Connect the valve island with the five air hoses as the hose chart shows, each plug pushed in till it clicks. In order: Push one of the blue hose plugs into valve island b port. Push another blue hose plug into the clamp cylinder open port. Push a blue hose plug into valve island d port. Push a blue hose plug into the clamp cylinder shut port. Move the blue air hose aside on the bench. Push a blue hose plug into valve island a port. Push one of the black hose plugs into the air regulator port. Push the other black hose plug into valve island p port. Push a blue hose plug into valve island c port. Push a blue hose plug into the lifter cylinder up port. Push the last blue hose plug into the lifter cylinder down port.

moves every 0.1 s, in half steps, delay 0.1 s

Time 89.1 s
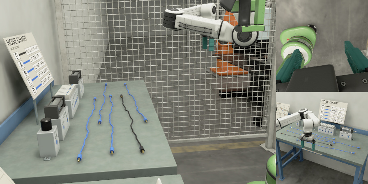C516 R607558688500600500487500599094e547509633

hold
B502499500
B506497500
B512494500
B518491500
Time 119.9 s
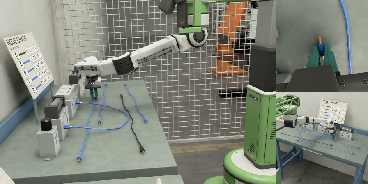C516 R430619665497596526599499513013e482555585

R498462487500466500500
R500470488500462500500
R500472488500462500500e499478481
R498474487500462500500e498474483
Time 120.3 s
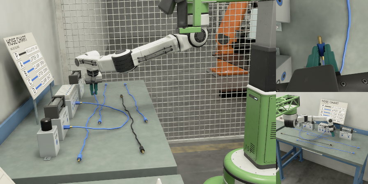C516 R430612663490596525592500539013e483551580

R499474486500460500500
R498478483500460500500
R499480481500462500500
R500484479500462500500
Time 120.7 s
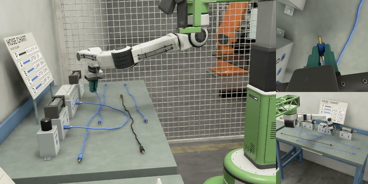C516 R430608659483596521577500564013e483548577

R501484478498462499500
R501488478500462500500
R500492475500460500500
R499496472500460500500e503490486
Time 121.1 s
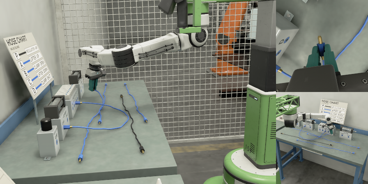C516 R430605654478596515556500583013e484546574

R499496472500462500500e502488488
R499502472500462500500e503496490
R497506473498460499500e503502495
R494512474498460499500e502502496
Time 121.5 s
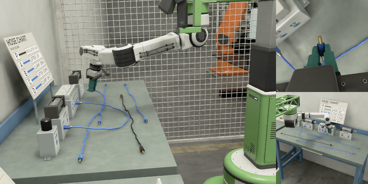C516 R429606648474596508530500595013e485545571

R490514476500462500500e501502498
R485520481500462500500
R481522485500462500500
R476530489500470500500
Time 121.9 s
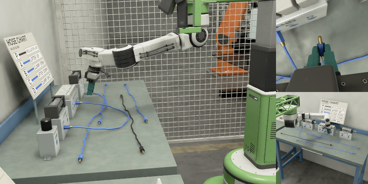C516 R426610644473596501502500600013e484547573

R474532493500482500500
R484522496500492500500
hold
hold
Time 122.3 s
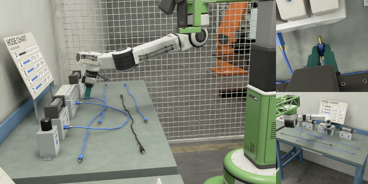C516 R423615643473596498493500600013e484549575

hold
hold
hold
R492498507
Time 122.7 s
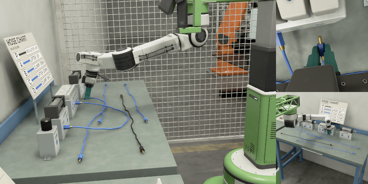C516 R423615643473596498493500600013e484549575

R485498510
R484500509500498500500
R482500504
R481498501
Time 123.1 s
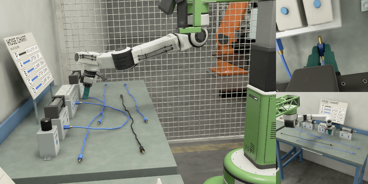C516 R419615644473596498492500600013e483549578

R482498499
R482498499
R482498499
R480498498
